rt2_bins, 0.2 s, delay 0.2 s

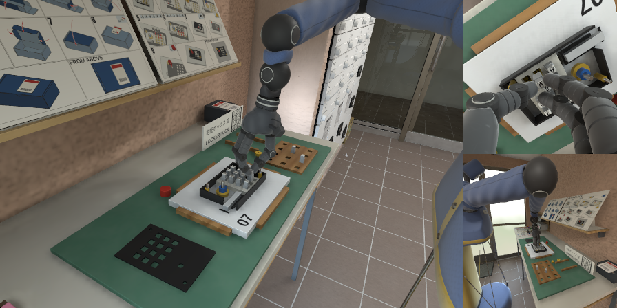R 588 -200 93, 10 11 -99, 57 81 15, 3, tips 0 -14 176, 15 14 178, -15 8 177. Base. Camera 289 493 522, 41 -79 -46, -87 -49 6

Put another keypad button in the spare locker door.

0 127 130 127 128 128 128 254 128 128 128 128 128 128 128 128 128 128 128 128
